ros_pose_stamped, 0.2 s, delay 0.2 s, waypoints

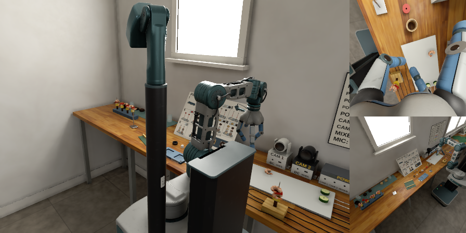R 18 -490 1098, 5 -6 -100, -81 -59 0, 20, tips 0 -19 157, 124 0 138, 0 19 157, -124 0 138. Base. Camera -461 482 1558, 68 -65 -33, -68 -73 2
pose: {position: {x: 0.0183, y: -0.4896, z: 1.0980}, orientation: {x: 0.892, y: -0.451, z: 0.037, w: 0.017}}
gripper: {position: 0.0195}
thumb: {thumb_x: 0.0000, thumb_y: -0.0193, thumb_z: 0.1573}
index: {index_x: 0.1235, index_y: 0.0000, index_z: 0.1384}
middle: {middle_x: 0.0000, middle_y: 0.0192, middle_z: 0.1573}
ring: {ring_x: -0.1240, ring_y: 0.0000, ring_z: 0.1380}
base: {forward: 0.0000, left: 0.0000, turn_left: 0.000}

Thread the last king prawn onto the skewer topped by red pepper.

pose: {position: {x: 0.0067, y: -0.5190, z: 1.0624}, orientation: {x: 0.892, y: -0.451, z: 0.037, w: 0.017}}
gripper: {position: 0.0196}
thumb: {thumb_x: 0.0000, thumb_y: -0.0184, thumb_z: 0.1573}
index: {index_x: 0.1236, index_y: 0.0000, index_z: 0.1382}
middle: {middle_x: 0.0000, middle_y: 0.0193, middle_z: 0.1573}
ring: {ring_x: -0.1237, ring_y: 0.0000, ring_z: 0.1383}
base: {forward: -0.0001, left: 0.0000, turn_left: 0.000}
